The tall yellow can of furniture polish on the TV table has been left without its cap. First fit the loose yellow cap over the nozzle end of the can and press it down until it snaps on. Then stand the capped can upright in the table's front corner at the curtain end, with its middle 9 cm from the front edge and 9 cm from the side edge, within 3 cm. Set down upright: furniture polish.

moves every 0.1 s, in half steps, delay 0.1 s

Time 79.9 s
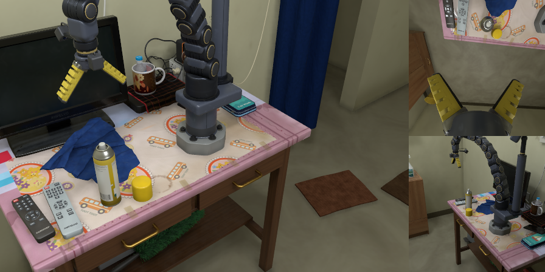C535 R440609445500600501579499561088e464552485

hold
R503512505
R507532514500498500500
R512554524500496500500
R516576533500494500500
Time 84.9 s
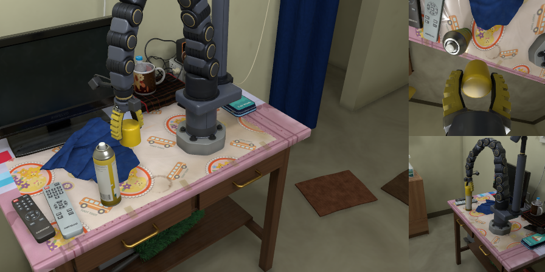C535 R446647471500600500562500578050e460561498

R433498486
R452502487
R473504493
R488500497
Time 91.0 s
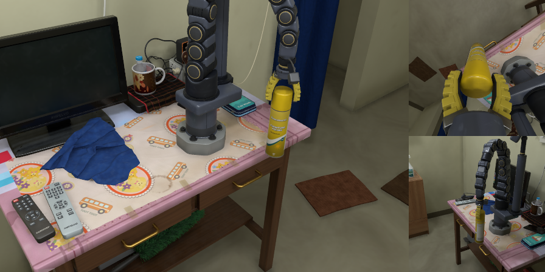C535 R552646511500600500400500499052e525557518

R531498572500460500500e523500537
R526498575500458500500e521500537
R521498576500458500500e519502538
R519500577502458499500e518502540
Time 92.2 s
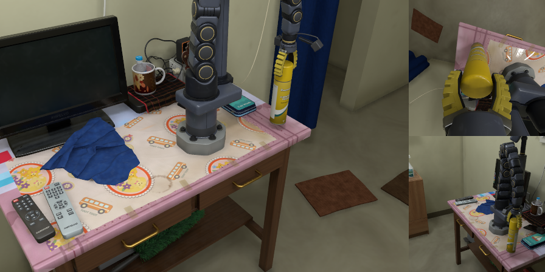C535 R561652558500600499431500428052e538561547

R500530506
R499520502
R500512500
hold
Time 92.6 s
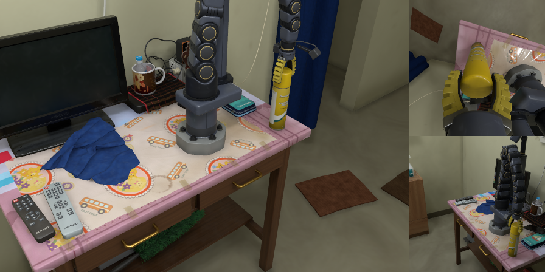C535 R561658559500600500431500428052e542564549

R498500499
hold
R498500499500498500500
hold
hold
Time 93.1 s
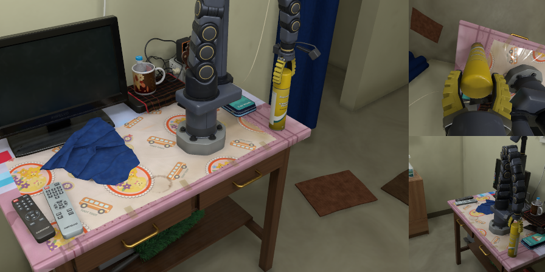C535 R561658559500600500431500427052e542564549

R500500500
hold
Re504502491
R500502500500500500533
hold
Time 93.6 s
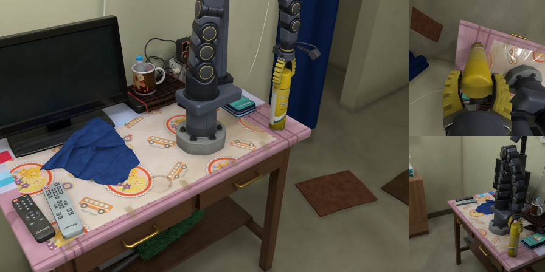C535 R561658559500600500431500427054e542565547

hold
hold
hold
R500490500
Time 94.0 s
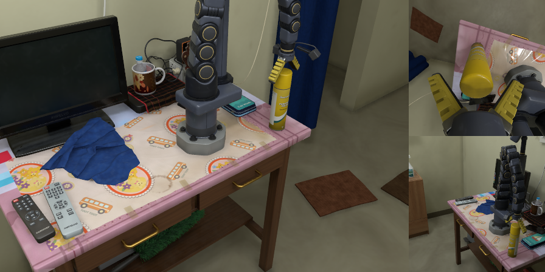C535 R561658559500600500431500427088e542565548

R500478500
R500458500
R502438501
R502430501
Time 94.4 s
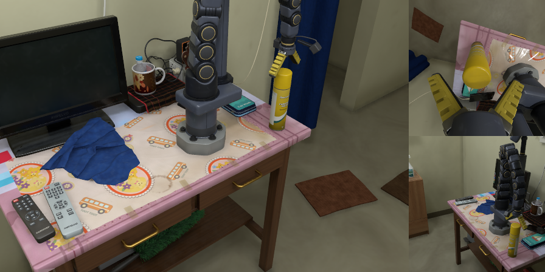C535 R561649559500600500431500427088e537559544

R501432502
R499448502
R500468500
R500484500
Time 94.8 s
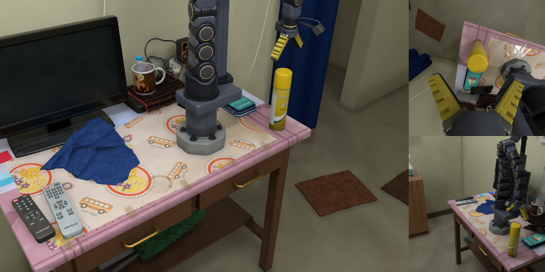C535 R561637559501600500431500427088e531554541

R500494500
hold
hold
hold
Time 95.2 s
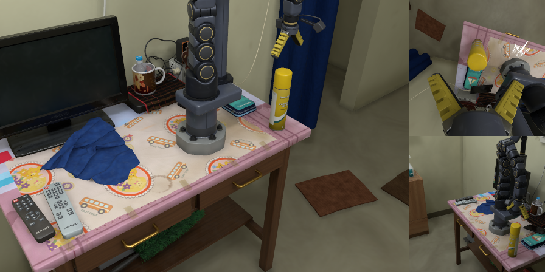C535 R561637559500600500431500427088e531553541

hold
hold
hold
hold
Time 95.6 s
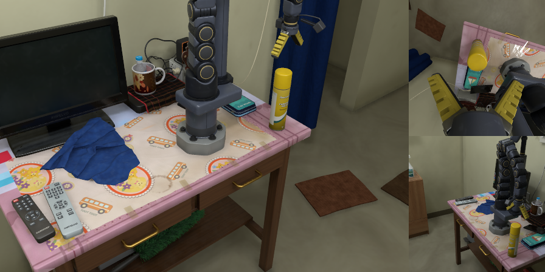C535 R561637559500600500431500427088e531553541

hold
hold
hold
hold
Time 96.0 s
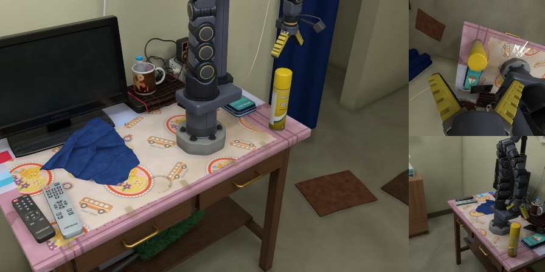C535 R561637559500600500431500427088e531553541

done
